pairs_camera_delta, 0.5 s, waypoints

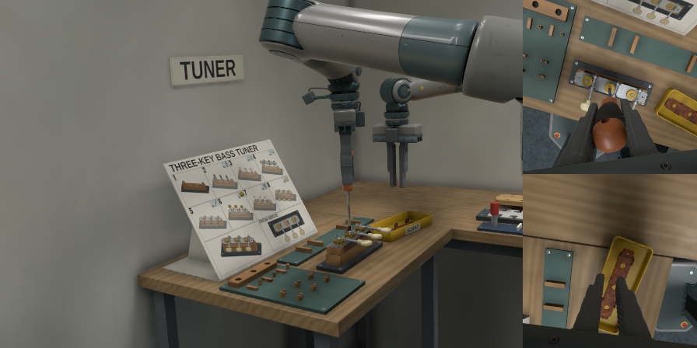R 387 25 1610, 6 98 18, 81 6 -58, 18. L 206 9 1355, 7 98 19, 17 -20 97, 33. Base. Camera 475, -6 -98 -19

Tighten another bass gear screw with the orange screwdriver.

R: position x=+0 y=+0 z=+0 | L: position x=+0 y=+2 z=+0 rotation rx=+3.9 ry=+60.0 rz=+11.6 grip=-10 | base forward=+0 left=+0 turn_left=+0.0
